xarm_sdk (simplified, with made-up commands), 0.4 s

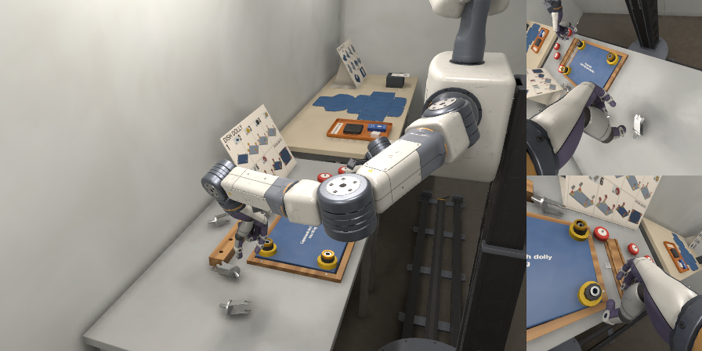R 334 -156 91, 0 0 -100, 76 -65 -1, 28, tips 16 17 107, 16 77 108, 6 43 74, -10 40 66, -22 39 59. L 492 379 184, 11 22 -97, 41 88 25, 28, tips 15 -17 124, 15 -76 125, 6 -44 74, -10 -40 66, -21 -39 59. Base. Camera 88 1218 847, 35 -83 -44, -93 -37 -4
right.set_servo_cartesian([334.5, -156.3, 91.2, -179.7, 0.0, 49.3])
right.set_gripper_position(246)
right.move_thumb(16.3, 17.2, 106.9)
right.move_index(16.2, 76.7, 107.9)
right.move_middle(6.1, 43.2, 74.0)
right.move_ring(-9.8, 40.1, 65.6)
right.move_little(-21.5, 39.1, 59.2)
left.set_servo_cartesian([491.7, 379.4, 183.6, 165.7, 0.4, 154.8])
left.set_gripper_position(246)
left.move_thumb(15.0, -17.1, 124.3)
left.move_index(15.0, -76.3, 125.2)
left.move_middle(6.0, -43.6, 74.0)
left.move_ring(-9.8, -40.2, 66.1)
left.move_little(-21.0, -38.9, 59.3)
base.move(0.0, 0.0, 0.0)

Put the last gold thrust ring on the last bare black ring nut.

right.set_servo_cartesian([331.4, -276.6, 82.2, -179.9, 0.1, 28.1])
right.set_gripper_position(248)
right.move_thumb(16.5, 17.2, 106.9)
right.move_index(15.8, 77.1, 107.9)
right.move_middle(6.1, 43.2, 74.2)
right.move_ring(-9.9, 40.2, 65.5)
right.move_little(-21.3, 38.9, 59.6)
left.set_servo_cartesian([491.6, 379.3, 183.7, 165.6, 0.3, 154.8])
left.move_thumb(15.3, -16.9, 124.3)
left.move_index(15.2, -75.7, 125.1)
left.move_middle(5.7, -43.8, 74.0)
left.move_ring(-9.8, -40.4, 65.7)
left.move_little(-20.6, -38.9, 59.4)
